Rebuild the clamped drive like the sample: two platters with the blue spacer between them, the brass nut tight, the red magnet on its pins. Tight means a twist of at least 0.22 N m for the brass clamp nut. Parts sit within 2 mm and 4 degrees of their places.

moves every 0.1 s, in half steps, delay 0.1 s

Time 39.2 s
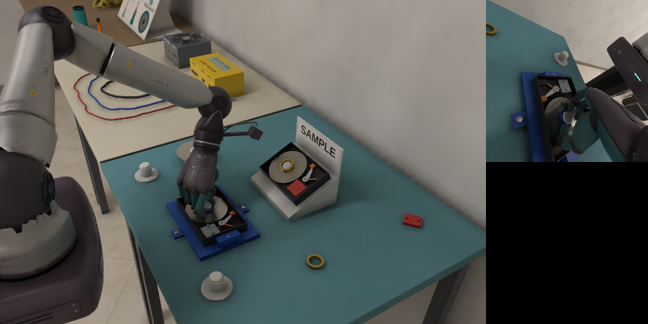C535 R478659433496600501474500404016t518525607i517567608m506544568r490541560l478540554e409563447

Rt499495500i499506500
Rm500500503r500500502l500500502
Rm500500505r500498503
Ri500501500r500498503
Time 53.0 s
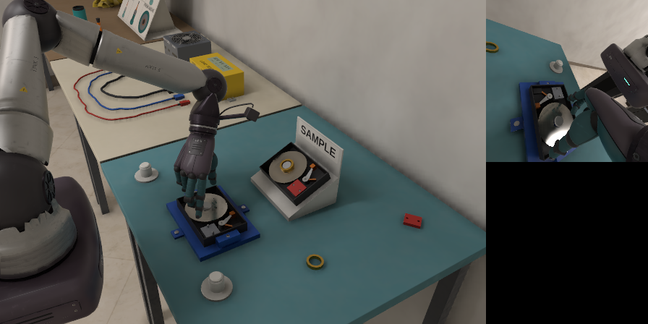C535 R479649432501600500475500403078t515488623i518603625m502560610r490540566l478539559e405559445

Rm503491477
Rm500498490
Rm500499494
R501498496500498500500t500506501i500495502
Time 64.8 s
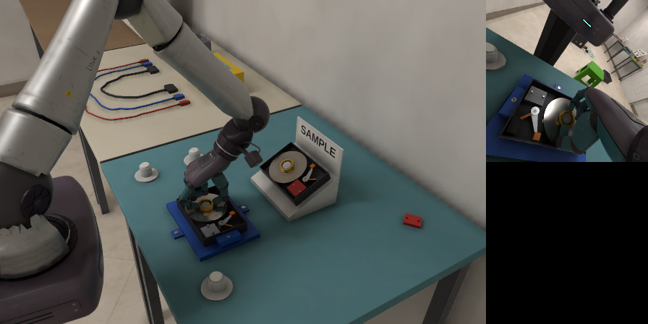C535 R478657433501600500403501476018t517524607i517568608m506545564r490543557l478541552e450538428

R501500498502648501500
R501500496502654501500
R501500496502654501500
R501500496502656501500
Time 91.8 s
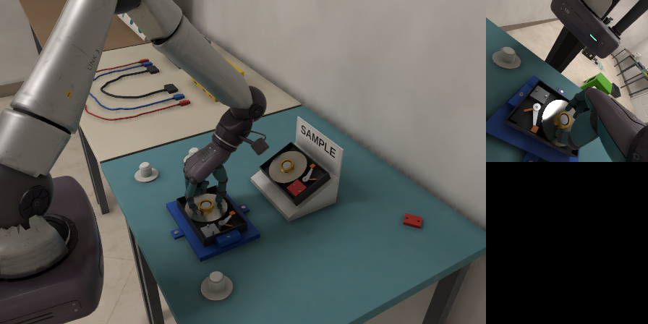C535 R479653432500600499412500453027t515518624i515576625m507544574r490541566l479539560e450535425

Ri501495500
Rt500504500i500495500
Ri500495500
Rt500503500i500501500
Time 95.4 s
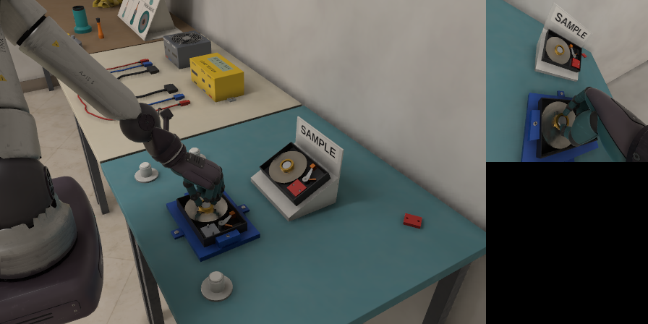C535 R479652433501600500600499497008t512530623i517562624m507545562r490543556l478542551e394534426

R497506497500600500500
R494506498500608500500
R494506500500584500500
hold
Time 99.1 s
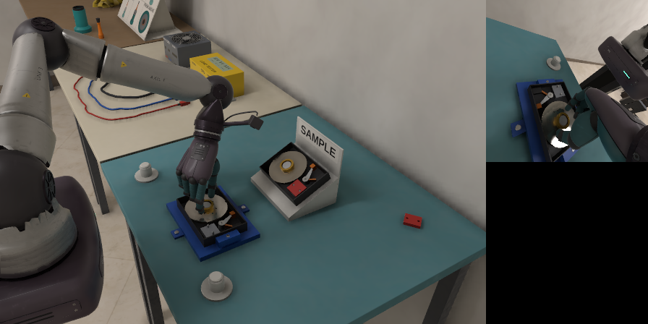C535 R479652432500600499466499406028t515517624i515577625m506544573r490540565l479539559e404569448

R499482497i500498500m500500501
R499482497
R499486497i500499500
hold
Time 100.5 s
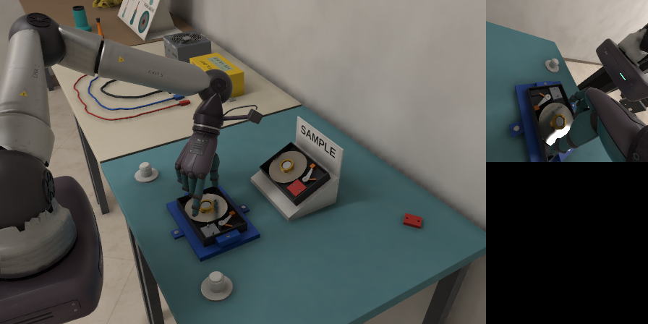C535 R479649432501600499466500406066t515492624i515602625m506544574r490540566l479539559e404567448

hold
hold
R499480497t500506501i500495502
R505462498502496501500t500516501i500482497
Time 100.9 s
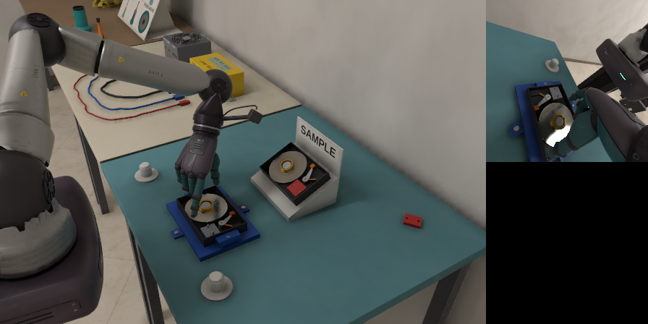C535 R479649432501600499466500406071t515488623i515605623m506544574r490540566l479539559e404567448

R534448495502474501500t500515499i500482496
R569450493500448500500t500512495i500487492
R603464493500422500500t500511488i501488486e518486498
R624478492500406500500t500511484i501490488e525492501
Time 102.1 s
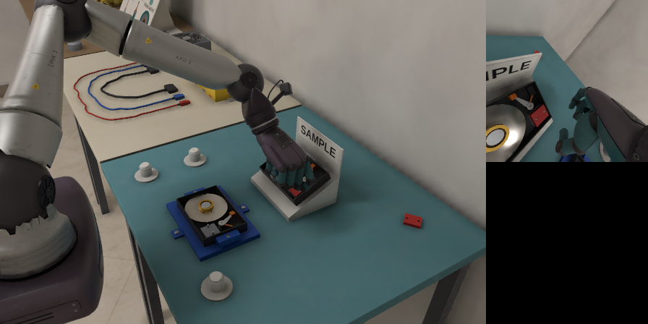C535 R526641430499600500578501438026t516518607i516575607m506544575r490540566l479539559e421553444

R636498490501396496500
R631496490501398496500e676408366
R627494491503402497500e677426345
R622490491501406496500e671450334
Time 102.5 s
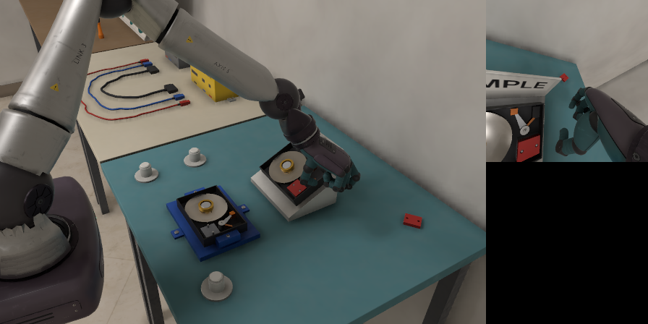C535 R547642429498600499599502488027t516518606i516576607m506544575r490540566l479539559e445538429

R622490491501410496500e665476326
R624488492504408495500e658506321
R629488491505406498500e652540328
R633488491505402498500
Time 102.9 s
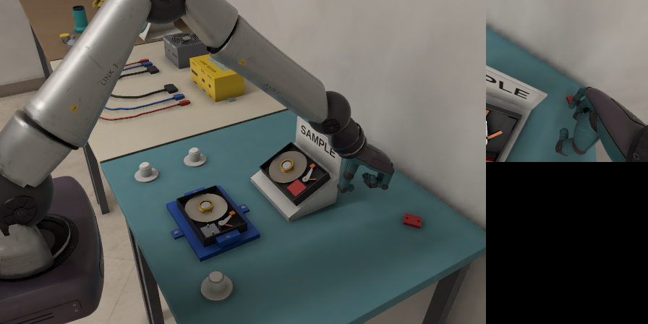C535 R565641428499600498593502536027t516518606i516576607m506544575r490540566l479539559e471533405

R631492490505404498500
R615500489505414498500
R598508487505426498500
R581518489504436499500
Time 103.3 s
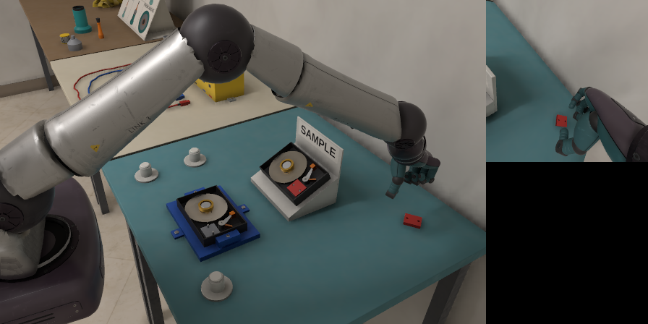C535 R585641427500600498565501576027t516518606i516576607m506544575r490540566l479539559e491546385

R557540489503454499500
R534564493502472501500
R515570495
R503560497
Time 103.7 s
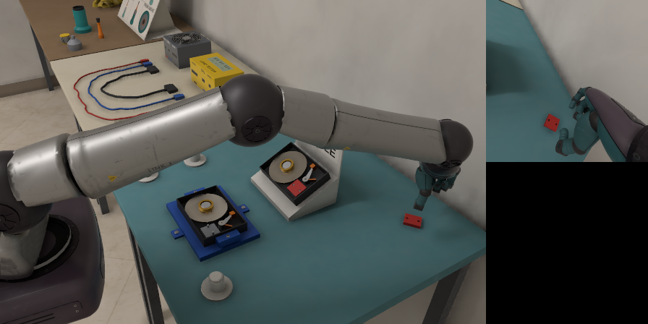C535 R594647426500600500544500590027t516518606i516576607m506544575r490540566l479539559e502568380

R499538497501498498500
R498520499
hold
hold
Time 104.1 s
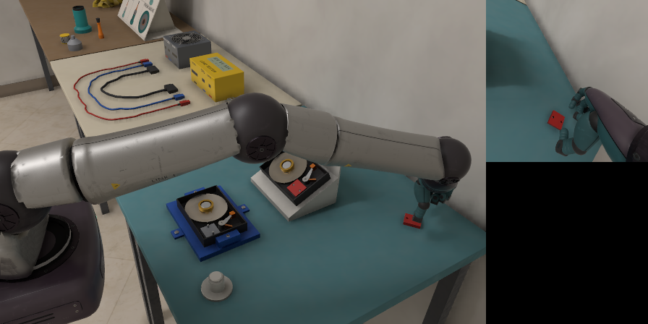C535 R594654426500600500543500590027t516518606i516576607m506544575r490540566l479539559e504574380

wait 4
R496498501
hold
hold
hold
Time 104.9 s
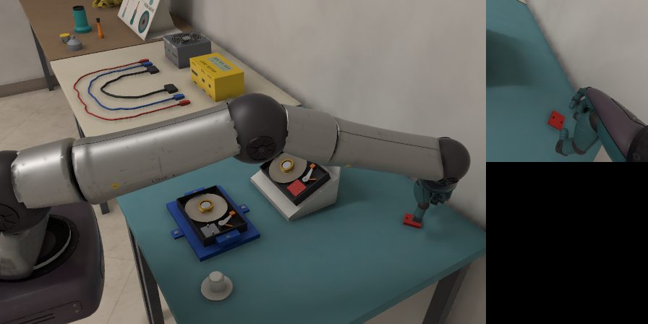C535 R594654426501600500543500590027t516518606i516576607m506544575r490540566l479539559e504574380

hold
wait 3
R497512501500498500500
R497528503499496502500
R496546505
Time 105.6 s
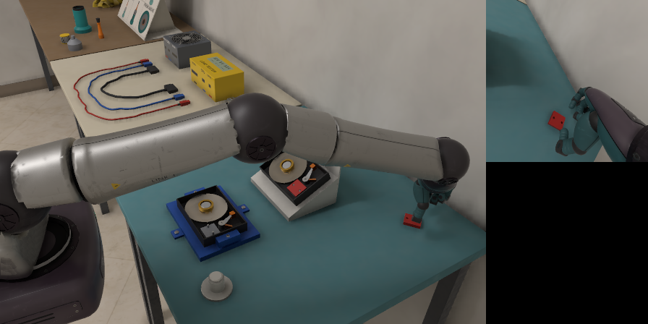C535 R594655426501600500543500590027t516518606i516576607m506544575r490540566l479539559e504575380

R497554503
R497548501500498500500
R496536499
hold
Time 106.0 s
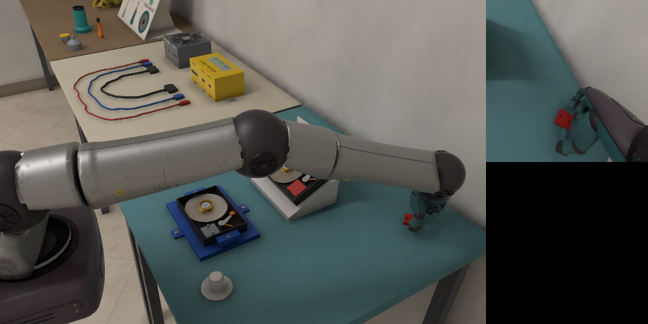C535 R594662427500600500541501591027t516518606i516576607m506544575r490540566l479539559e505581381

R499508497
R499502497
hold
hold
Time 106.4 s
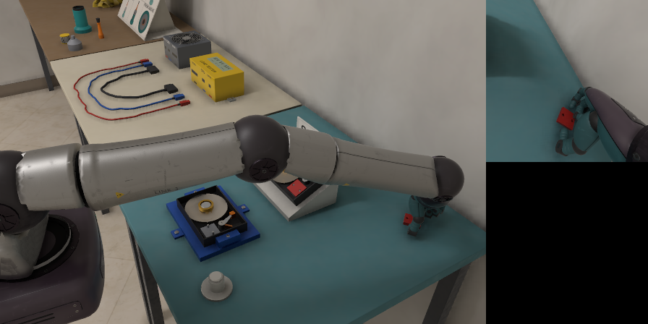C535 R594664427500600500541500591027t516518606i516576607m506544575r490540566l479539559e505584381

hold
Rt501504500i501495500
hold
Rt501504500
Ri500496500
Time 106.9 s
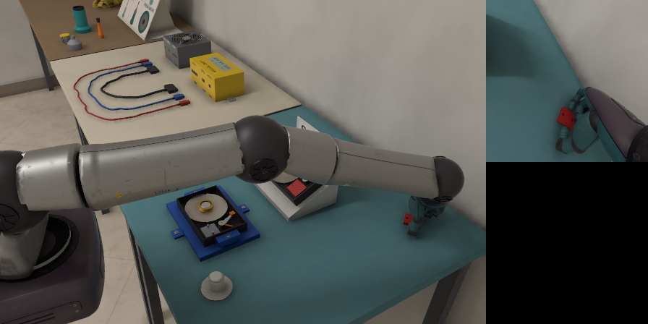C535 R594664427500600500541500591021t517521606i517571607m506544575r490540566l479539559e505584381

Rt500502500i500496500
Ri500496500
Rt500504500
Rt500501500i500499500m500500499r500500499
Rt500503499i500497499m500500498r500500498l500501499
Rt501505498i501494498m500500497r500500497l501500497
Ri501493497m500500497r500500497l501501497
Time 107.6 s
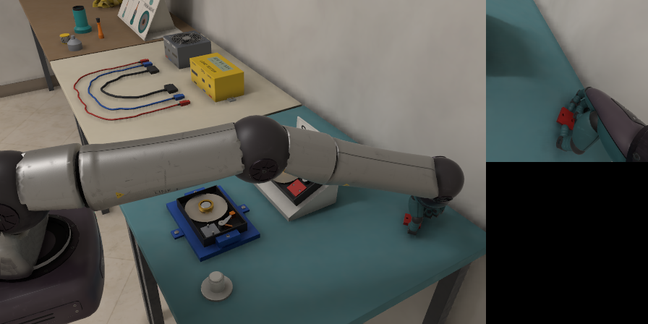C535 R594664427500600500541500591017t517524607i517568608m506544574r490540566l479539559e505584381

R496492499t500507498i501492497m500500497r500500497
R496480499t500507498m500500497r500500497l500500498
R498458499m500500497r500500497l500500498
R494434498m500500497r500500497l500500498
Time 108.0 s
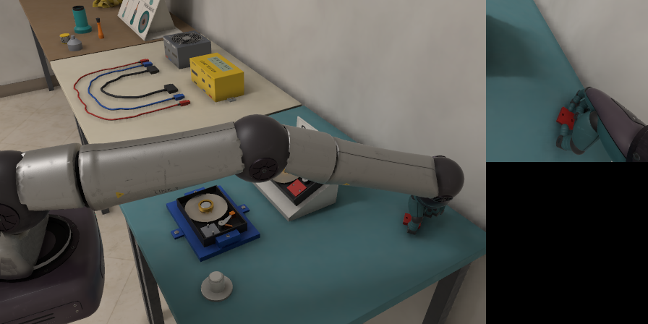C535 R594664427500600500541501591016t517525607i517567608m506544570r490540562l479540556e505583381

R476420489501504498500
R451416478500508500500m500500497r500501497l500501498
R419434464500514500500e457338472
R391458454500518500500m500500497l500501498e445340465
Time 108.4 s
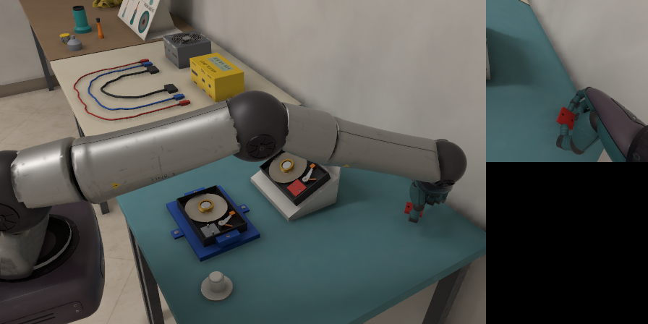C535 R592654426500600500543500591016t517525607i517567608m506544567r490540559l479540553e503570379

R368482448500522500500r499501498
R348494443500524500500
R334498446499526502500m500501499r500501499l500501499
R325500449499528502500
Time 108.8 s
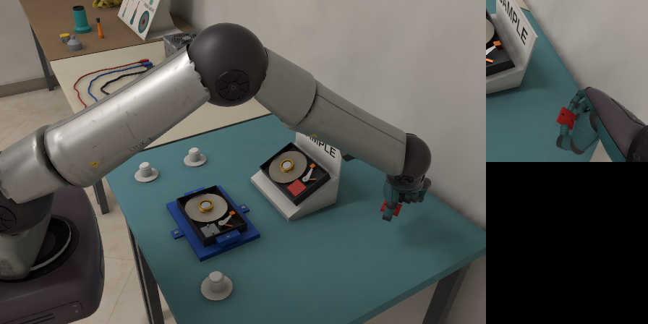C535 R575648419501600500552499585016t517525607i517567608m506544564r490541556l478541551e494546372

R320502456499528502500m500501499r500502499
R317502464499528502500
R317502472499528502500
R316502480499528504500
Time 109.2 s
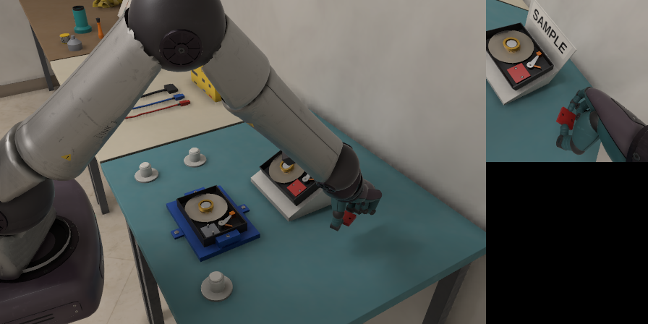C535 R548648412501600501564499576016t517525607i517567608m506545563r490543556l478542551e482530360

R318502487499528502500e461496379
R317500493499528502500e471508392
R320498503500528500500e485516418
R321496512500528500500e497514456
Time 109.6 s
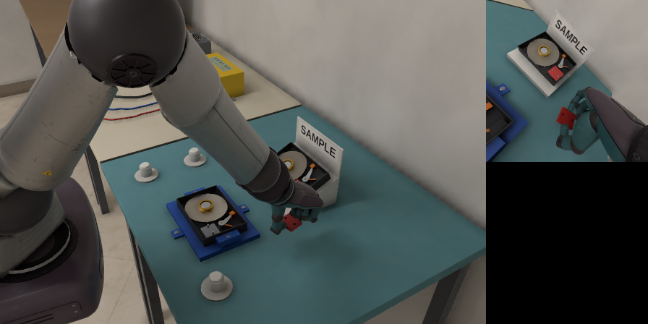C535 R521649409500600500576500566016t517525607i517567608m506545563r490543556l478542551e475528341

R328500516500526500500e513518492
R345506518500524500500e533524520
R373514516500518500500e549534535
R416524510500512500500e555542535
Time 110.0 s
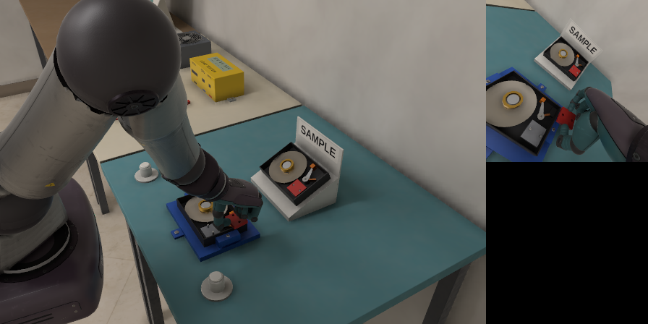C535 R494649412500600500584500554016t517525607i517567608m506545563r490543556l478542551e476531336

R451526506e549542529
Re531530515
hold
hold
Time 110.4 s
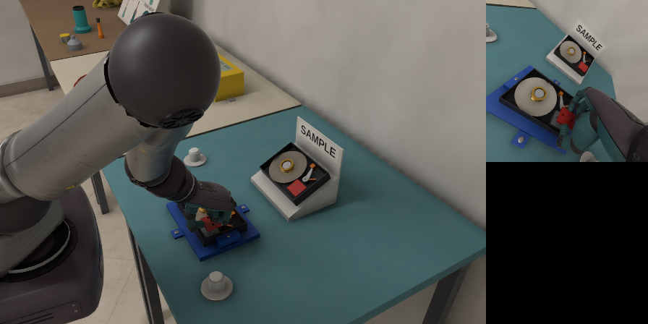C535 R483653413500600500587500549016t517525607i517567608m506545563r490543556l478542551e484537341

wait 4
R501500498
R501500498500502500500
hold
hold
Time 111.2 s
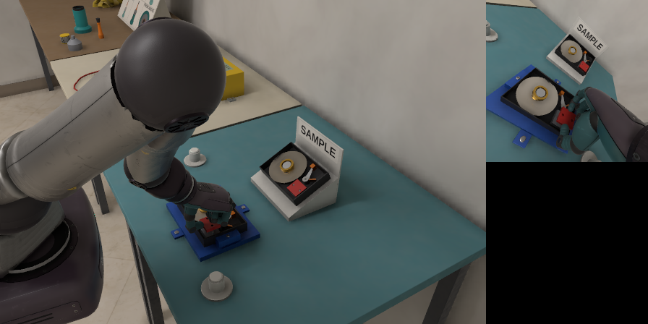C535 R483653413500600500587500549016t517525607i517567608m506545563r490543556l478542551e484537341

hold
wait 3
R498504499499500502500
R498510499
R498514499
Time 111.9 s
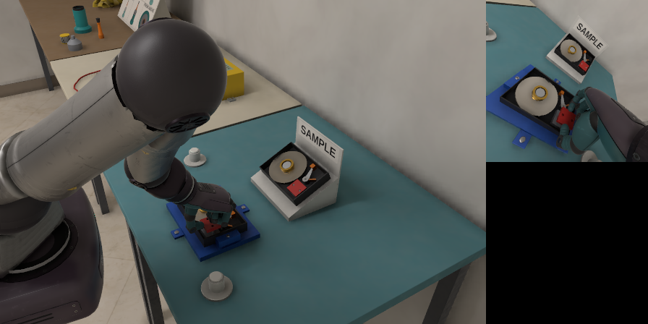C535 R483653413500600500587500549016t517525607i517567608m506545563r490543556l478542551e484538341

R498516499
R498514499
R498512499500498500500
hold
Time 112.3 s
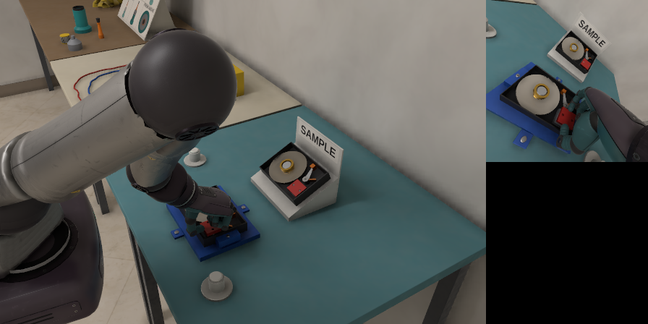C535 R483656413499600500587501549016t517525607i517567608m506545563r490543556l478542551e487540342

hold
hold
hold
Rt500503499i501496499
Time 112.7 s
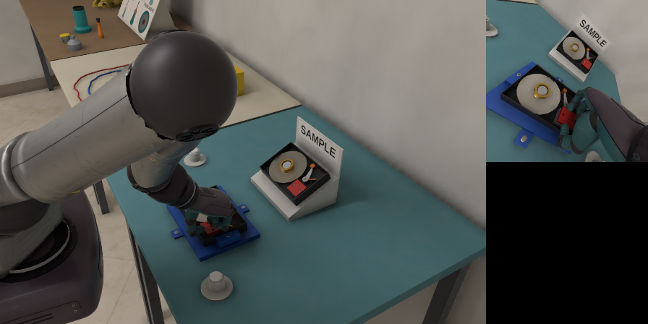C535 R483656413499600500587501549016t517525606i517568608m506545563r490543556l478542551e487540342

Rt500500501i500499500
Rt500498500i500502500
Rt499495500i499504499
Rt499494501i499505499
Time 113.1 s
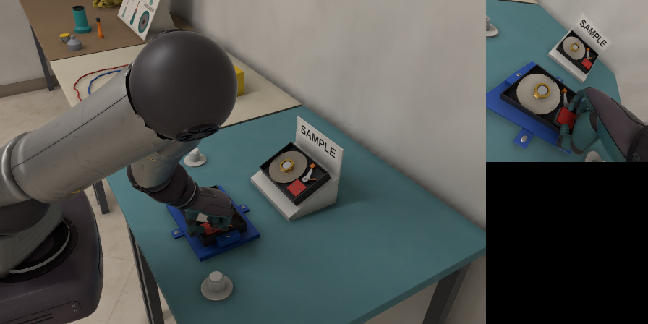C535 R483656413499600500587501549017t517525606i517569608m506545563r490543556l478542551e487540342

Rt499495501
Rt500495501
Rt499494501
R497498497
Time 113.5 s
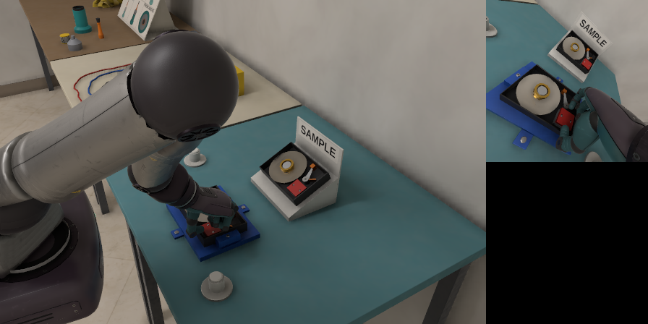C535 R483656413499600500587501549022t517522605i516574607m506545563r490543556l478542551e487541342

R495490496t500494501
R495474496t500493501e476474489
R495456496
R498438499t501501500m500499504r500498504l500499503
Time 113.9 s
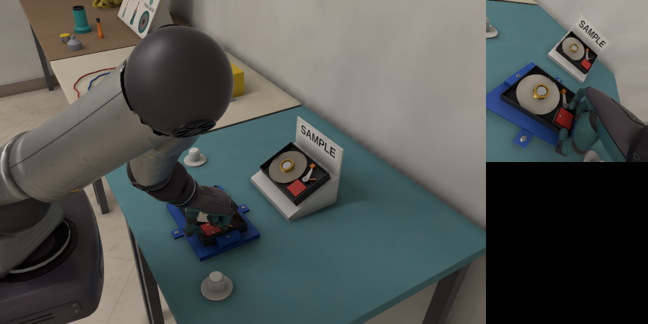C535 R483654413499600500587501549028t516516607i516574607m506545563r490543556l478542551e486539342

R498428499t501503499m500499506
R497420501m500500506r500498507l501498506
R498418499501500498500t499502500m500500506r500500504l500499503e370402502
R498416499m500500505r500500504l500500503e355404507
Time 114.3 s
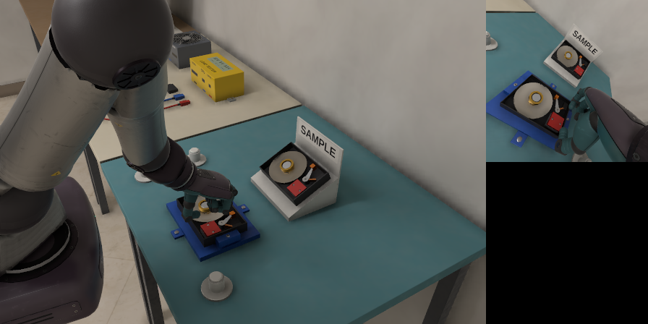C535 R483645413499600500587501549025t517519606i516574607m506544568r490541560l478540554e473526341

R498418499m500499504r500500502l500500502e341412517
R498428499r500500502e345424529
R497444501m500500501r500500502e369442533
R497462501l501500501
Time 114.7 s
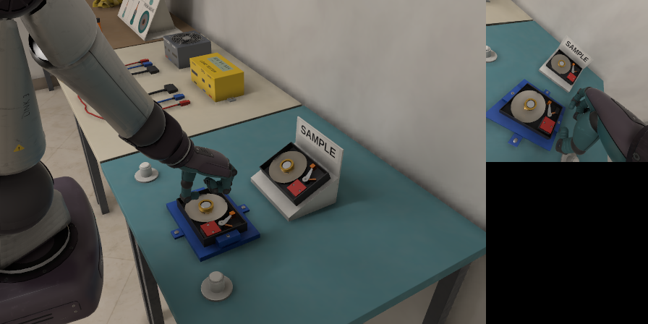C535 R483631413500600500587500549024t516520606i516574607m506543573r490541564l478540558e450512343

Rm500500501r500499501
Rr500499501
Rl500499501
hold
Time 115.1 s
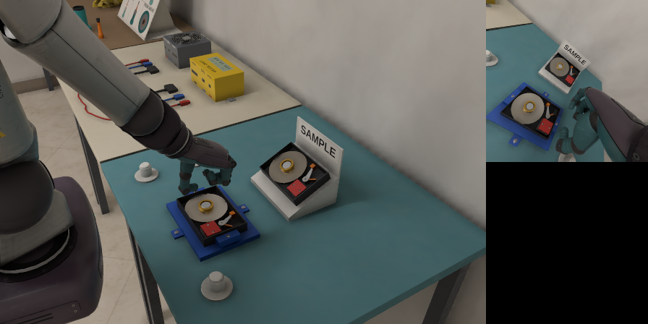C535 R483628413500600500587500549024t516520606i516574607m506543574r490540566l479540559e438507346

hold
hold
hold
hold
